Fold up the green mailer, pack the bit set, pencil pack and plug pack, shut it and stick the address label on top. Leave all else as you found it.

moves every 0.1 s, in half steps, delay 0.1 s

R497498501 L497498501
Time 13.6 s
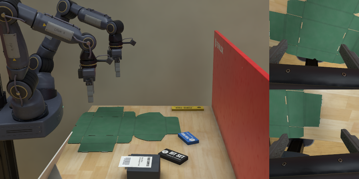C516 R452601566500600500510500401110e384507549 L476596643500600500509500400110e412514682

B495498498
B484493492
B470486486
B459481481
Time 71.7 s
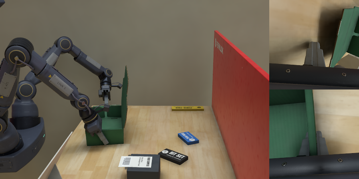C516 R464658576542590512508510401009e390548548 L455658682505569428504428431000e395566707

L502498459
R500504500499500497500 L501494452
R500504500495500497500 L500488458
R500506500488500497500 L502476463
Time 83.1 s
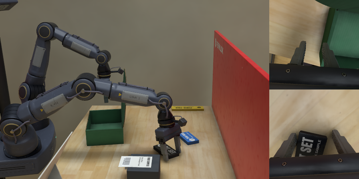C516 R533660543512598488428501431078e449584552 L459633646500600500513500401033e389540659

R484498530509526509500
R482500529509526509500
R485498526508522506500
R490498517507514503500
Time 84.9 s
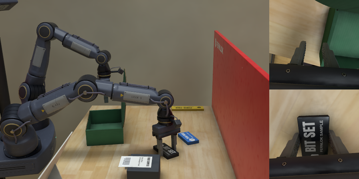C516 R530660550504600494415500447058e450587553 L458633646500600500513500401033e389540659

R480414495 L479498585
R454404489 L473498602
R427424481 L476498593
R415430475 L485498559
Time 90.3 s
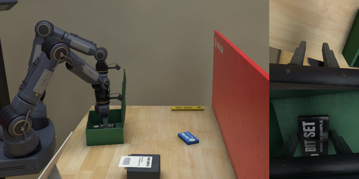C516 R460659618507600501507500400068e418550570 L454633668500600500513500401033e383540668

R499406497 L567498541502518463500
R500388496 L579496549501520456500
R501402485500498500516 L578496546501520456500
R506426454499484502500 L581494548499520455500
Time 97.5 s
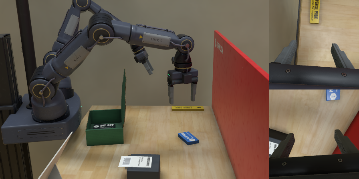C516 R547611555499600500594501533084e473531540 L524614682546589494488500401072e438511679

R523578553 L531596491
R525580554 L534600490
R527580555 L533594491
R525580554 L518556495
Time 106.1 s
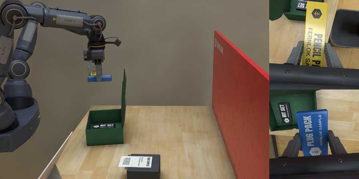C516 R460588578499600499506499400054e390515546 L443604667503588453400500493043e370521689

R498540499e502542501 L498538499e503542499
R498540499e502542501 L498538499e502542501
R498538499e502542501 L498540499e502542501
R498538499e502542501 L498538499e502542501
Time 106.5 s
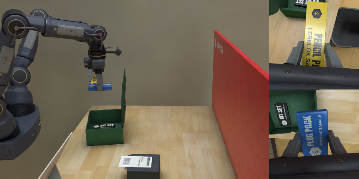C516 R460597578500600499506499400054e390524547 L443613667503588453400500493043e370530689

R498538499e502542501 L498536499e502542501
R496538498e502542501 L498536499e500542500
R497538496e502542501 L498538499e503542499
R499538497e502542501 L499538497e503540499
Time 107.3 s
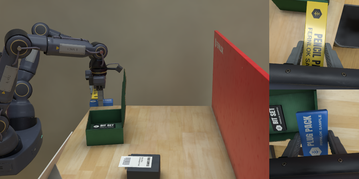C516 R460614578500600499506499400054e390543546 L443631667503588453400500493043e370548689

hold
hold
hold
hold
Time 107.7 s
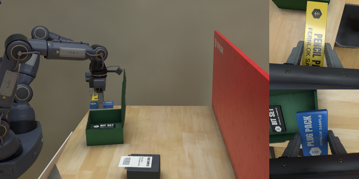C516 R460615578500600499506499400054e390544546 L444632667503588453400500493043e370549689

hold
R498526519
R496552540
R498560550
R496560549
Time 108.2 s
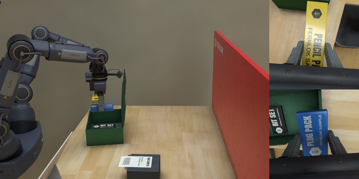C516 R460623584500600499506499400054e393545551 L444632667503588453400500493043e370549689

R496560549
R495556547503498499500
R498532528
R498510508
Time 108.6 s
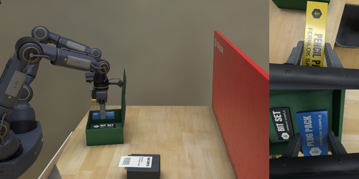C516 R460635594499600500507500400054e397548556 L444632667503588453400500493043e370549689

hold
hold
R498536499
R497574501
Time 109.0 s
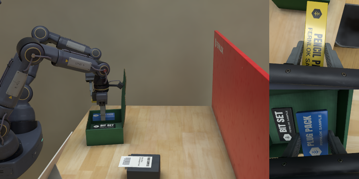C516 R460636595500600500507500400054e398549557 L443632667503588453400500493043e370549689

R498590499
R498580499
R497566496
R497546496500500500512
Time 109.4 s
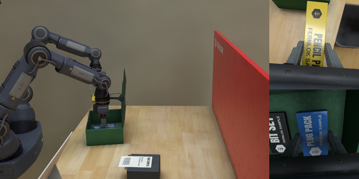C516 R460655595499600500507500400054e404554560 L444632667503588453400500493043e370549689

R498524499
hold
hold
hold
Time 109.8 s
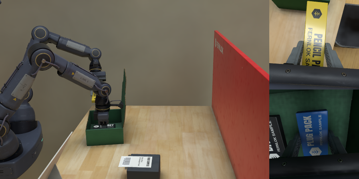C516 R460659595500600500507500400065e406555561 L443632667503588453400500493043e370549689

hold
hold
hold
R498456499 L506494459
R499414497 L515492418
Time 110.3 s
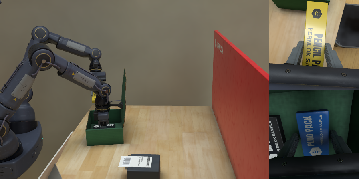C516 R460656595499600500507500400066e404554560 L444632664503588453400500493043e370549688

R499398497 L517490400
R499404493500498500485 L519490400
R501420474500486500500 L520490403
R502432450500470500500 L520492403
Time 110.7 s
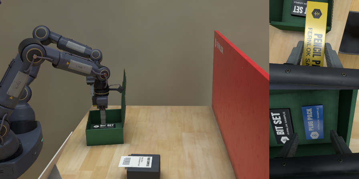C516 R460636592500600500512500401057e397548555 L449630643503588453400499493043e375549684

R504448427500458500500 L521496406
R506458414500450500500 L521500406
R506462408500446500500 L523506405
R507462410500446500500 L525512410
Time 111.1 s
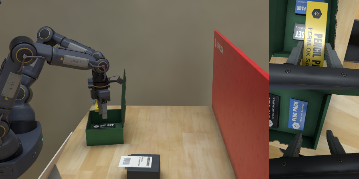C516 R462625572500600500551500414051e393545543 L454631620503588453400499493043e384550679

R506460408500444500500 L526516408
R507462412500446500500 L525518416
R506460408500446500500 L514512447
R506464418500450500500 L503502484
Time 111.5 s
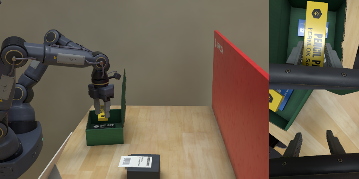C516 R464616553500600501580501441051e389545533 L459634606503589454400500493043e394554671

R502476450498468499500
hold
hold
hold
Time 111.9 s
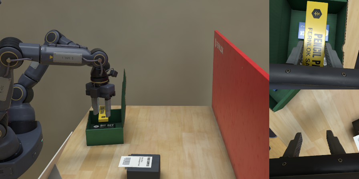C516 R464615548500600500586500449051e389545530 L459634606503588453400500493043e394554671

hold
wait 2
R498500504
hold
hold
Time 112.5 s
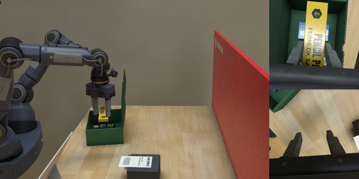C516 R464615549500600500586500449051e389545531 L459634606503588453400500493043e394554671

hold
L498530499
L499562497
L500574500
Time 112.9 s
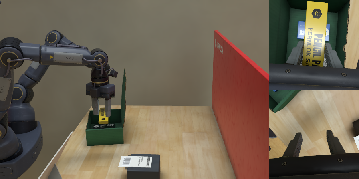C516 R464615549500600500586500449051e389545531 L459641605503588453400500493043e397556671

L499570502
L497552501
L496538498500500500512
L498518499
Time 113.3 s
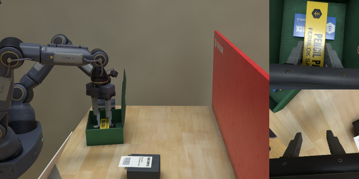C516 R464615549500600500586500449051e389545531 L459653605503588453400500493043e402560671

hold
L499498502
hold
hold
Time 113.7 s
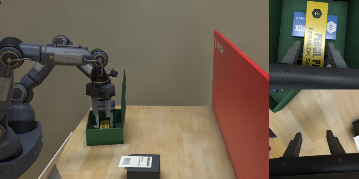C516 R464615549500600500586500449051e389545531 L459654606503588453400500493055e402561671

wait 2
R527480522500476500500 L498456499
R554462544500450500500 L499414502500500500495
R564458551500442500500 L501402507
R566460552501442498500 L501406516
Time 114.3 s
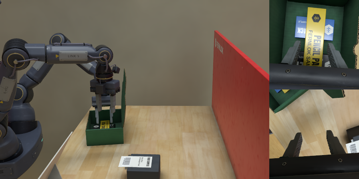C516 R474608556499600500597501476051e399549535 L459639606503588453400500493054e396556672

R568468553501448498500 L504416533504500500500
R565476549500456500500 L509422551506500501500
R543488531500474500500 L514424564506500501500
L514426569506500501500
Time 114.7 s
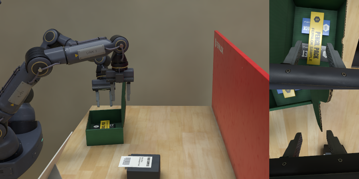C516 R486604565499600500600501505051e413560545 L461624614503590456400500493050e390552674

R497496501501498498500 L511426565507500499500
L512428563507500499500
L515428565506500501500
L520436565510500503500
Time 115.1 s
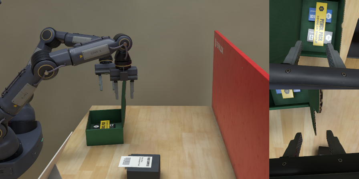C516 R487603566500600500600500507051e413560545 L464608629503592460400500493050e387551675

L530456563521500501500
L545480559534500503500
L563508559547502505500
L570524553554502504500
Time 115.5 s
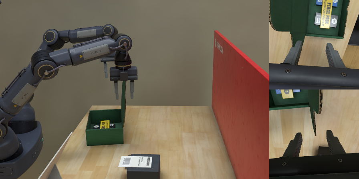C516 R487603566500600500600500507051e413560545 L473600644501598479400500493050e398556668

L545518531537500502500
hold
hold
hold
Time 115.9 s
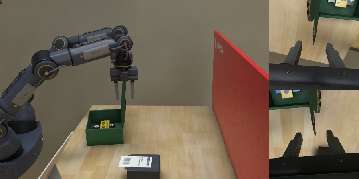C516 R487603566500600500600500507051e413560545 L481603649499600499400499493050e405560662

hold
hold
L498500499
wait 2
R497530501500500500490 L497532496501500498490
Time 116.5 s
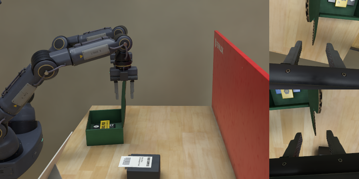C516 R487603566500600500600500507051e413560545 L481603649500600500400500493050e405560662

R498560504500500500475 L497560496501500498476
R499562502 L498562499500500500500
R497550501 L498550499
R497526501 L498526499
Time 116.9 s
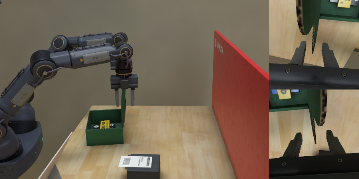C516 R487615566499600500600501507038e412560543 L481615649500600500400500493026e404560665

hold
hold
R498498499500500500474 L497498501500500500474
hold
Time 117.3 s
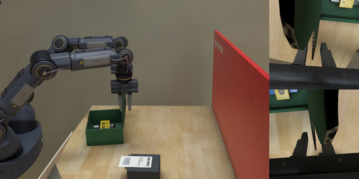C516 R487617567500600500600500507019e412560543 L481617649500600500400500493026e404560665

hold
L498500499
hold
hold
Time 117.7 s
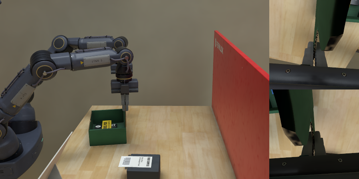C516 R487617566499600500600501507002e412560543 L481617649499600500400499493002e404560665

hold
hold
R484500501498532499500 L487500496501468498500
R471500504498562499500 L473500492501438498500
R465500508498572499500 L468500487501426498500
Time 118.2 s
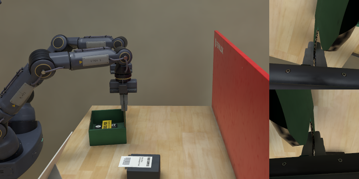C516 R484617566500600500599500485002e409557542 L478617648500600500404500471002e401558665

R467500513500574500500 L470500484500426500500
R470500517499574502500 L475500479500426500500
R471500519499574502500 L476500475500424500500
R474500523499574502500 L480500473500426500500
